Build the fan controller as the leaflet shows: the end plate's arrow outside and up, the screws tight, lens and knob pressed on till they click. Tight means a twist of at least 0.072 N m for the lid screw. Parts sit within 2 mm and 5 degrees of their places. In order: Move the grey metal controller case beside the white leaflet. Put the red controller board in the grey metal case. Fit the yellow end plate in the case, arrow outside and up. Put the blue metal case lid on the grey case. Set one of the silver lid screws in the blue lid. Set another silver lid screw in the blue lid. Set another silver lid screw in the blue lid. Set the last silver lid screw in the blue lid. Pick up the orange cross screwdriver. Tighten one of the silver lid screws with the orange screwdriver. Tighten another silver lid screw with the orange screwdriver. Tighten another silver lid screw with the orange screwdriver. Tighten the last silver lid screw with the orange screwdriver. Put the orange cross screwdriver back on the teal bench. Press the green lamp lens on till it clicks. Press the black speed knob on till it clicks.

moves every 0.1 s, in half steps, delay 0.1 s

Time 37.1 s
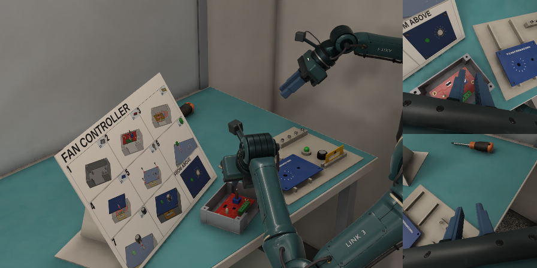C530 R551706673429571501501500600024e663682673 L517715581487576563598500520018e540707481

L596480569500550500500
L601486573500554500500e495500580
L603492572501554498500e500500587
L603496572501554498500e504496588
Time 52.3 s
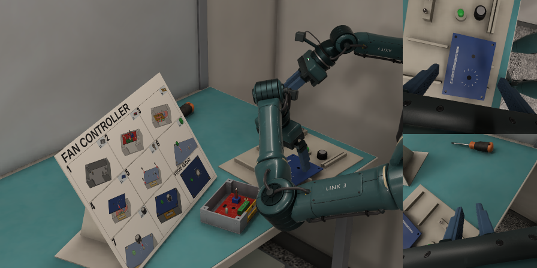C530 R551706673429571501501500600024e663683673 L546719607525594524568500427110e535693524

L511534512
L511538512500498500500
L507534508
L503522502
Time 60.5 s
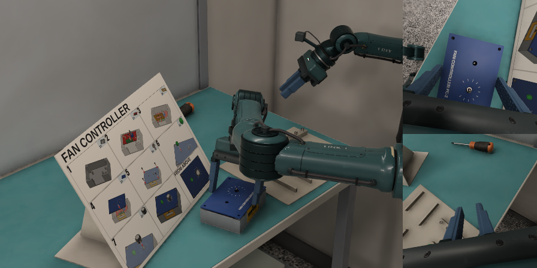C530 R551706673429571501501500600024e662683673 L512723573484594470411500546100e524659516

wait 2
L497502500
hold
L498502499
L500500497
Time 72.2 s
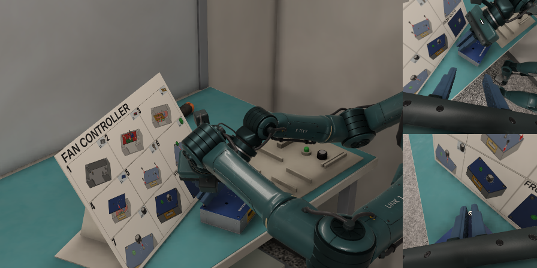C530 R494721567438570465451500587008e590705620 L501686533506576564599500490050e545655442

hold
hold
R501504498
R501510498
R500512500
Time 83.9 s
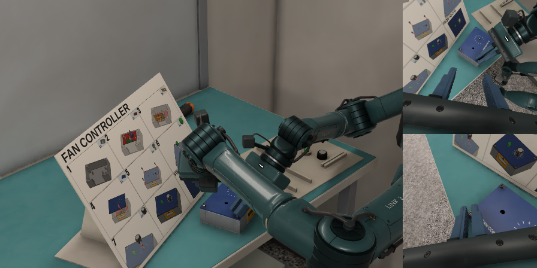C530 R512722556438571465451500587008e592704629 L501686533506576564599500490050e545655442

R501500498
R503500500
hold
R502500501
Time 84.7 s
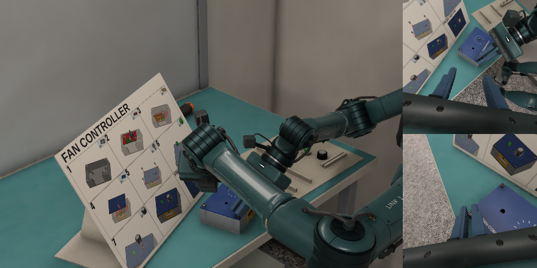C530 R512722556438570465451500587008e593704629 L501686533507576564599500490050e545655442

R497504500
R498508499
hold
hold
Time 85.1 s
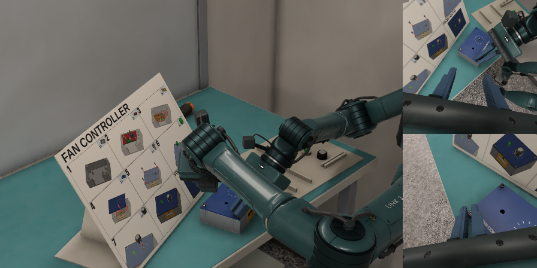C530 R512722556438570465451500587008e593704629 L501686533506576564599500490050e545655442

R502506501501500498514
R502506501501500498508
hold
hold
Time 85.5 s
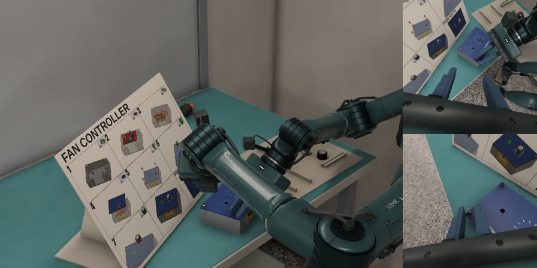C530 R512723556438571466451500587016e593704629 L501686533507576564599500490050e545655442

hold
hold
R500494497500492500507
R500490497500484500500
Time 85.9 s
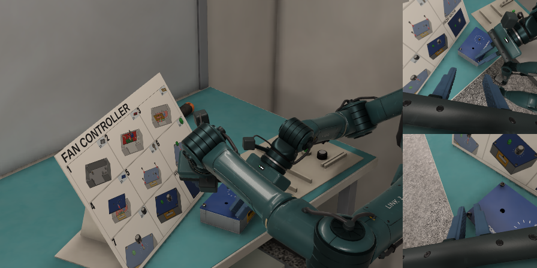C530 R512723556438571465451500587016e593704629 L501686533507576564599500490050e545655442

R501494498500476500500
R501498498500468500500
R501498498500464500500
R501500498500464500500
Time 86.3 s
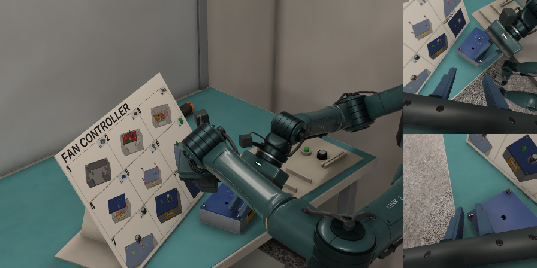C530 R512721556447571454434500575023e592701632 L501686533506576564599500490050e545655442

R501500498500464500500
R501500498500464500500
R502500497499464502500
R504500498499466502500
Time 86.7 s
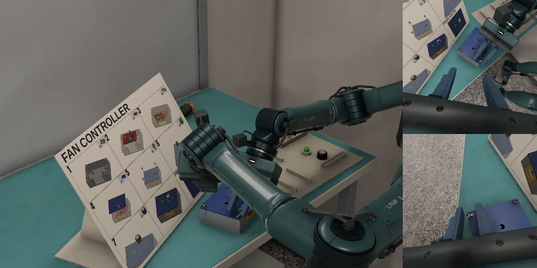C530 R513721556462571441416500554023e591698634 L501686533506576564599500490050e545655442

R503500500500468500500
R503500500500472500500
R501500498500484500500
hold
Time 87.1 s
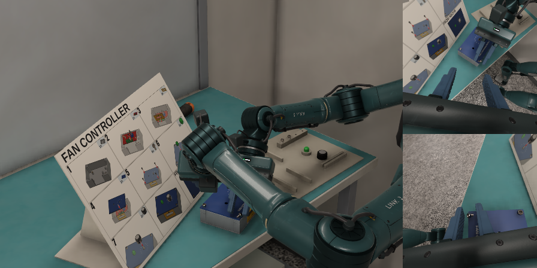C530 R513721555476571433406500535023e588696632 L501686533506576564599500490050e545655442

hold
R502502501500492500500
R502504501500486500500
R500502500500482500500
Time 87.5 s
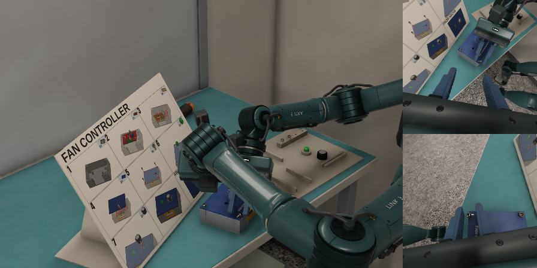C530 R513722555479571432405500530023e588695631 L501686533506576564599500490050e545655442

R502502501500480500500
R502502501500484500500
R499502502500490500500
hold
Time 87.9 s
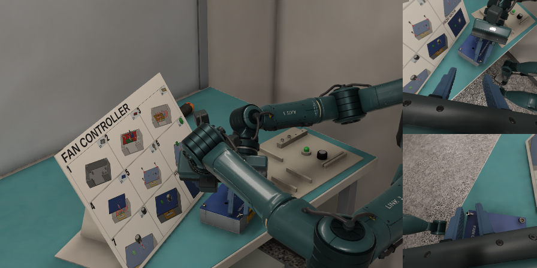C530 R513722556488571430402500518023e586694629 L501686533506576564599500490050e545655442

hold
hold
R500500500500500500477
hold
hold
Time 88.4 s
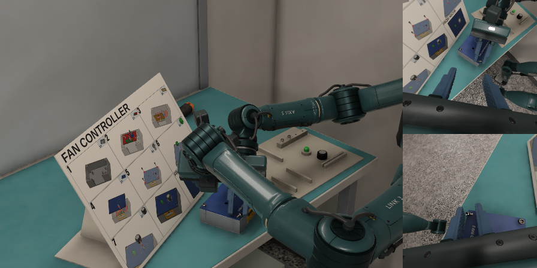C530 R513722556489571430401500517017e585694628 L501686533506576564599500490050e545655442

hold
hold
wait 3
R499500502496510502500
R499500502492520504500
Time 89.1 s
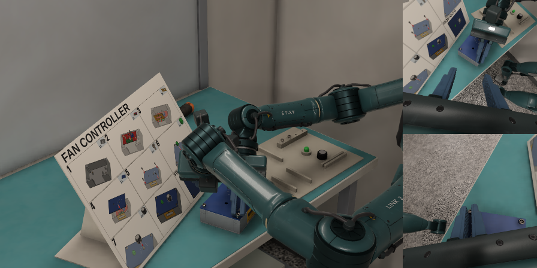C530 R513722556489571430401500517008e585694628 L501686533506576564599500490050e545655442

R499498502490524503500
R498498503489524501500
R498500503488526503500
R498500503489528504500
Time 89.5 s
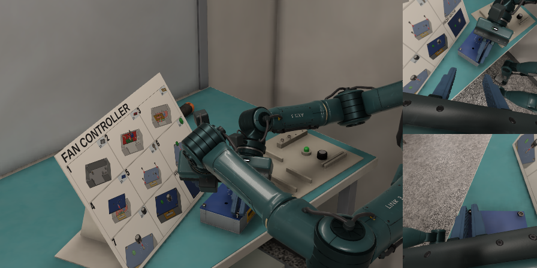C530 R513722556475565428406500533008e590698632 L501686533507576564599500490050e545655442

R498500503491526505500
R498500503491526505500
R498500503491526505500
R499500502489526507500
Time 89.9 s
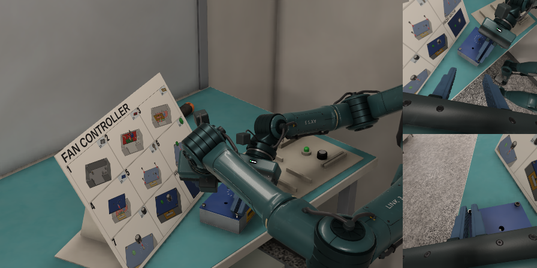C530 R513722556458558430414500552008e596703636 L501686533507576564599500490050e545655442

R499500502489526507500
R500500503492524507500
R500500503493518505500
R500502500495512503500
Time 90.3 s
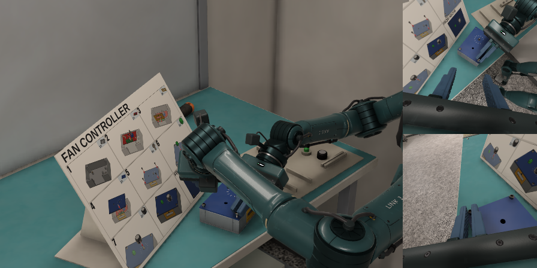C530 R513722557442551436426500567008e602709637 L501686533507576564599500490050e545655442

hold
R500502500500502500500
hold
hold
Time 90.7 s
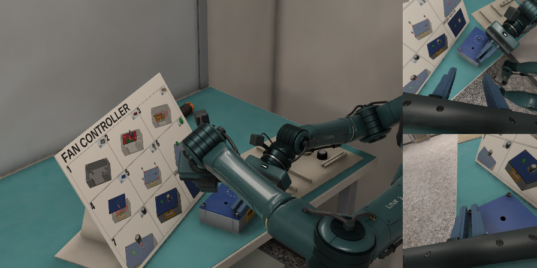C530 R513722557438548439430500571008e604712636 L501686533506576564599500490050e545655442

hold
hold
R501502498
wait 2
R502502497
R504502498
R503502500
hold
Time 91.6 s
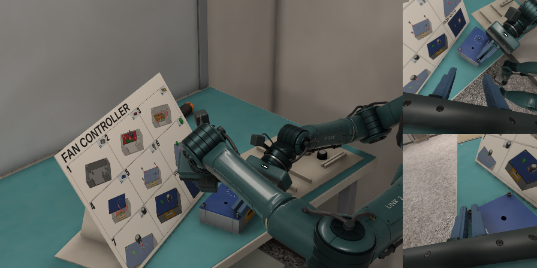C530 R513722557437548439430500571008e604712636 L501686533506576564599500490050e545655442

R499502502
hold
hold
R497502500
hold
hold
R498502499
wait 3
R500502500
R500504500
hold
hold
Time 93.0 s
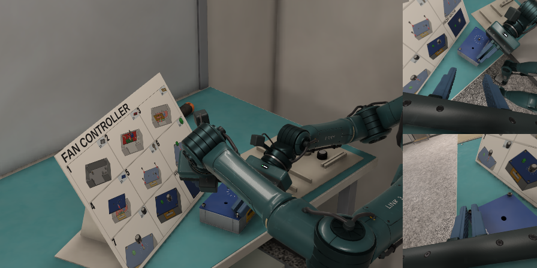C530 R513722557437548439430500571008e604712636 L501686533506576564599500490050e545655442

hold
R500502500
hold
R500502497
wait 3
R500498497
hold
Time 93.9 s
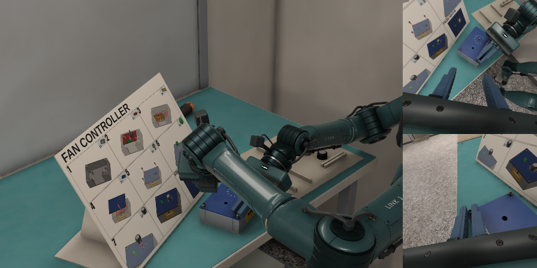C530 R513722556438549439430500571008e604712635 L501686533507576564599500490050e545655442

R498500499
hold
R499500502
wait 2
R500502500
hold
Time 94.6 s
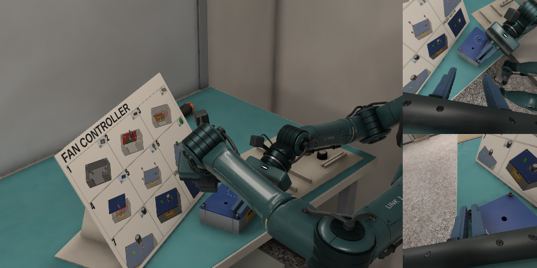C530 R513722556438548439430500571008e604712635 L501686533506576564599500490050e545655442

R500502500
R500502500
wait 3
R500502500
hold
hold
R500502500500500500514
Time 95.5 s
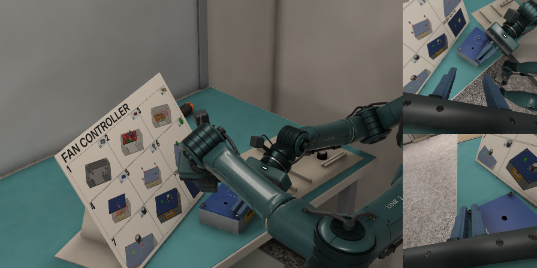C530 R513723556437548439430500571008e604712635 L501686533506576564599500490050e545655442

R500502500500500500508
hold
R499502502
hold
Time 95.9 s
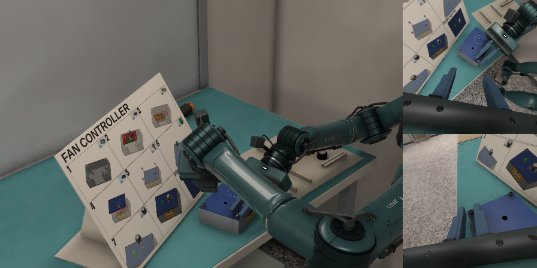C530 R513723556437548439430500571016e604712635 L501686533506576564599500490050e545655442

hold
R500480500
R500456500
R499432502497508500500
R495418506493516499500
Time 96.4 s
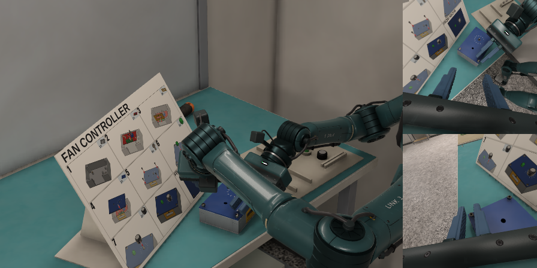C530 R513718556437548439430500571016e603711636 L501686533507576564599500490050e545655442

R494400511490526497500
R493382512485534496500
R495376516483536496500
R497378523483538496500
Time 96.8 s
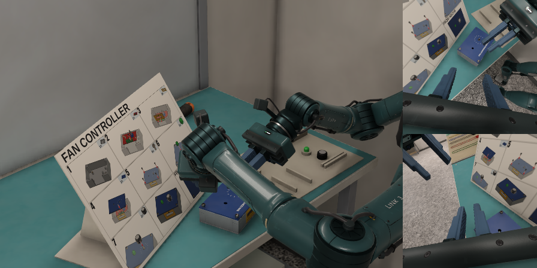C530 R512696558427545448445507583016e598708633 L501686533507576564599500490050e545655442

R505386542485538496500
R513396561488536493500
R520410577487532490500
R527422591489530491500
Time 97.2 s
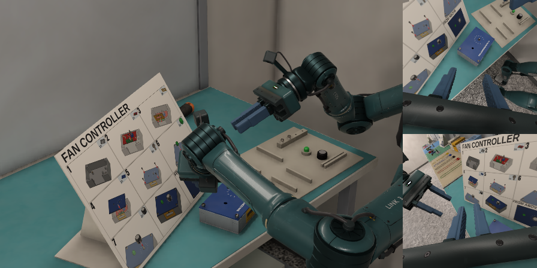C530 R513670567416542465471519594016e590700630 L501686533507576564599500490050e545655442

R535450604493526489500
R541476612497522488500e519486546
R546498616500516487500e541486571
R550516614503512487500e559490586
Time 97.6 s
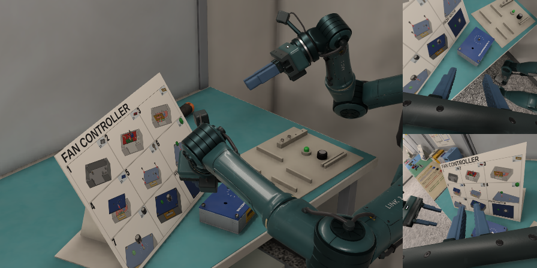C530 R521658589414547480492527596016e590693638 L501686533507576564599500490050e545655442

R551536610506508487500
R551554600507502488500
R551564597509500489500
R553570594510500490500
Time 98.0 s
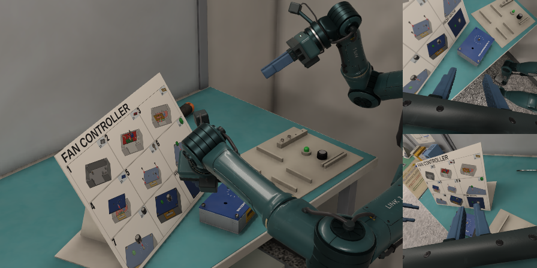C530 R532665613418555487500524597016e606695654 L501686533507576564599500490050e545655442

R551580584512498489500
R550588576512496489500
R549594567513494490500e621532512
R548598561513494493500
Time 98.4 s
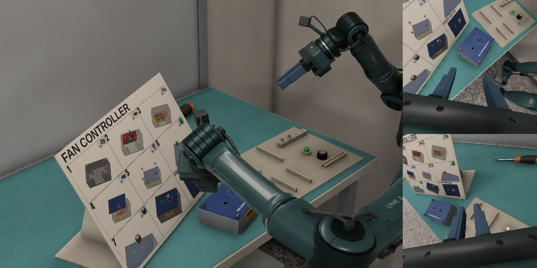C530 R544682633423563490501516599016e632703662 L501686533507576564599500490050e545655442

R547600560513494493500
R547600560515494491500
R540600555515494491500
R532596546512494494500
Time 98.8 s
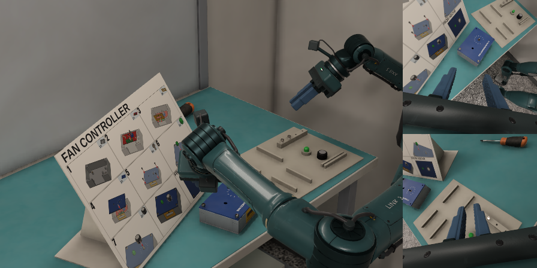C530 R555704646427568493496506600016e658706662 L501686533507576564599500490050e545655442

R510574526
R491552508502500497500
R489526501
R496508499
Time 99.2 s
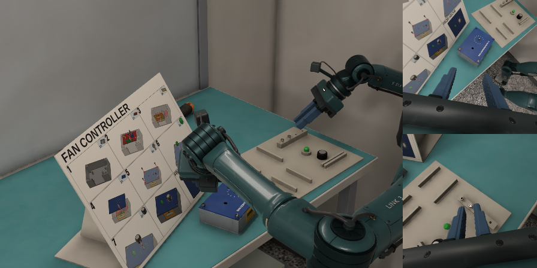C530 R558721652429571495493500600016e668707659 L501686533506576564599500490050e545655442

hold
hold
R484508498
R470518496
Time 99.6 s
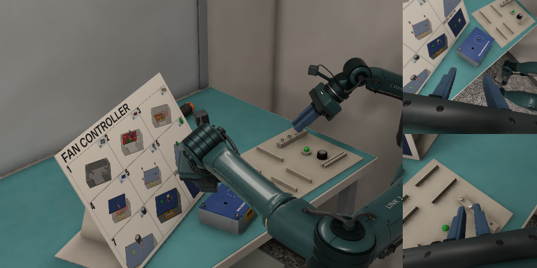C530 R557722652430571495493500600016e667708658 L501686533506576564599500490050e545655442

R473524499
R486524499
R496514499
hold
